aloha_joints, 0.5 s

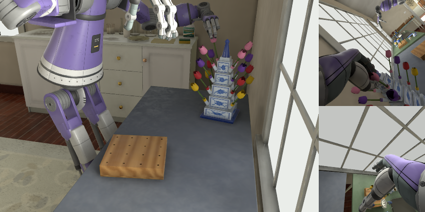R joints 105 64 -53 84 -115 92 -154, 538 -430 526, 0 0 -100, 97 -26 0, 96, tips 15 -12 123, 21 106 124, 4 106 125, -13 107 122. L joints 1 59 37 84 128 -82 -86, 381 444 348, 44 -40 -80, -36 74 -57, 21, tips 15 -28 125, 24 -63 126, 7 -65 125, -10 -40 64. Torso joints 496. Base. Camera 836 -944 622, -43 81 -40, 88 47 1
[0.014, 1.032, 0.641, 1.463, 2.234, -1.434, -1.493, 0.22, 0.015, -0.028, 0.125, 0.024, -0.063, 0.126, 0.007, -0.065, 0.125, -0.010, -0.040, 0.064, 1.826, 1.113, -0.919, 1.461, -2.005, 1.610, -2.683, 1.00, 0.015, -0.012, 0.123, 0.021, 0.106, 0.124, 0.004, 0.106, 0.125, -0.013, 0.107, 0.122, 0.496, 0.000, 0.000, 0.000]

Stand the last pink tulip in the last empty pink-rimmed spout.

[0.034, 1.021, 0.603, 1.461, 2.224, -1.415, -1.508, 0.19, 0.015, -0.030, 0.124, 0.024, -0.061, 0.125, 0.007, -0.065, 0.125, -0.010, -0.040, 0.065, 1.826, 1.113, -0.919, 1.461, -2.005, 1.610, -2.683, 1.00, 0.015, -0.012, 0.123, 0.021, 0.106, 0.124, 0.004, 0.106, 0.125, -0.013, 0.107, 0.122, 0.496, 0.000, 0.000, 0.000]
